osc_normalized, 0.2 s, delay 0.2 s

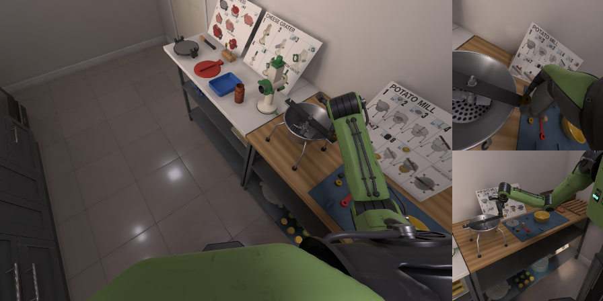R 488 -453 1074, 1 0 -100, 27 -96 0, 16, tips 15 24 124, 16 65 125, 7 44 70, -10 41 61. Base. Camera 118 -7 1633, 52 -5 -85, -10 -99 0

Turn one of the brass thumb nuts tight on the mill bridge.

[0.000, 0.000, 0.000, 0.000, 0.000, 0.000, 0.81, -0.047, 0.035, 0.001, 0.050, -0.036, 0.001, 0.000, 0.000, 0.000, 0.000, 0.000, 0.000, 0.000, 0.000, 0.000]
